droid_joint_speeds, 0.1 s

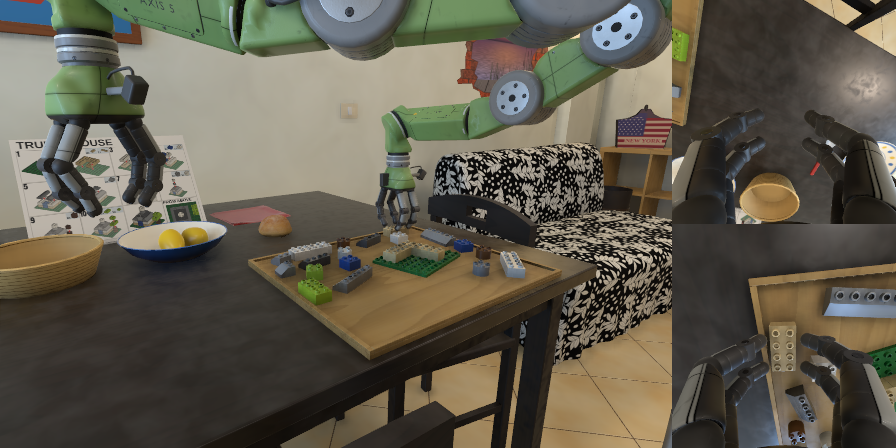R joints -6 23 23 42 146 107 -24, 595 -142 42, 0 -1 -100, -100 6 0, 36, tips 19 -26 146, 18 26 146, -18 27 146, -18 -26 146. L joints 45 -10 86 31 130 135 18, 399 510 215, 0 0 -100, -39 92 0, 44, tips 18 30 147, 18 -30 146, -18 -30 146, -18 30 146. Torso joints 740. Base. Camera -137 540 303, 80 -54 -26, -56 -83 -1

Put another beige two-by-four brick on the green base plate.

[-0.01, 0.04, -0.09, -0.04, 0.06, -0.12, 0.07, 0.71, 0.000, 0.000, 0.000, 0.000, 0.000, 0.000, 0.000, 0.000, 0.000, 0.000, 0.000, 0.000, 0.00, -0.01, 0.00, 0.00, 0.00, 0.00, 0.00, 0.64, 0.000, 0.000, 0.000, 0.000, 0.000, 0.000, 0.000, 0.000, 0.000, 0.000, 0.000, 0.000, 0.000, 0.000, 0.000, 0.00]
